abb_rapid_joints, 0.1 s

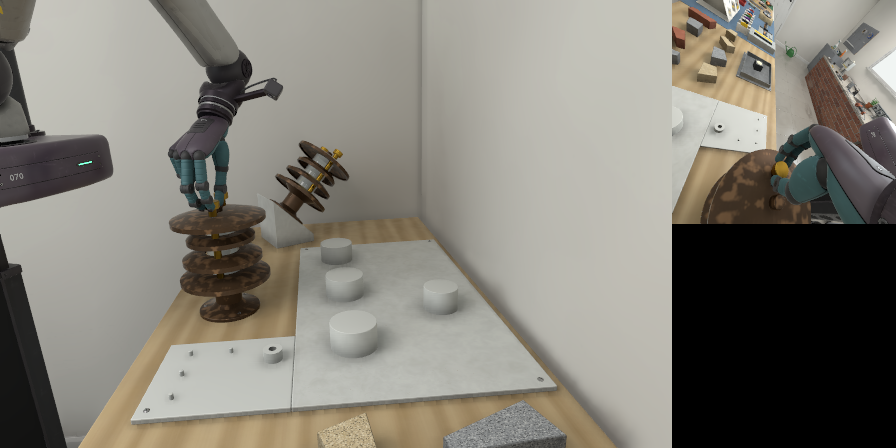R joints 5 52 58 114 121 -87 1, 358 132 1035, 0 0 -100, -8 -100 0, 17, tips 16 30 125, 23 62 125, 6 63 126, -10 42 56, -22 42 51. Torso joints 835. Base. Camera 771 -494 1197, -29 91 -28, 95 29 -5
MoveAbsJ [5.1,51.9,57.9,114.5,120.9,-87.5,1.4], vmax, fine, tool0;
g_MoveTo 17.4;
Set_thumb [15.9,30.2,124.7];
Set_index [23.4,62.1,125.2];
Set_middle [5.7,63.1,125.6];
Set_ring [-9.9,42.3,56.0];
Set_little [-21.7,41.5,50.8];
Set_torso [834.6];
Set_base [0.0,0.0,0.0];

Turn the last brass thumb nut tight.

MoveAbsJ [7.9,53.8,55.0,106.4,136.4,-87.4,17.6], vmax, fine, tool0;
g_MoveTo 2.8;
Set_thumb [17.3,48.1,119.2];
Set_index [22.9,55.7,123.0];
Set_middle [5.9,55.3,122.4];
Set_ring [-10.0,42.6,55.8];
Set_little [-21.3,41.3,51.1];
Set_base [0.0,0.2,0.0];
